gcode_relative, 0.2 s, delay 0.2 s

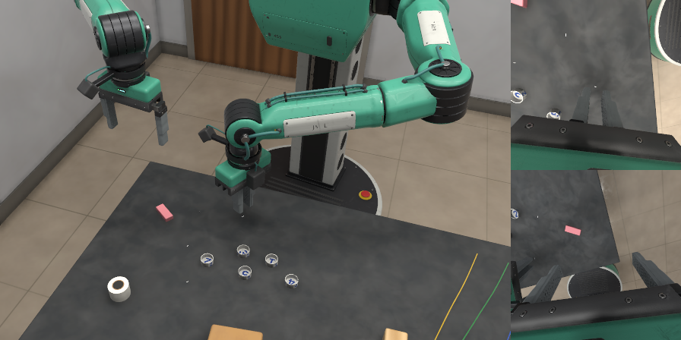R 693 -137 987, 0 0 -100, 0 -100 0, 110. L 653 79 840, 0 0 -100, -94 34 0, 18. Camera 1351 430 1630, -68 -32 -67, -43 90 1

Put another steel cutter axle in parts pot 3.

T2 G91 G1 X0.0 Y-0.7 Z-3.9
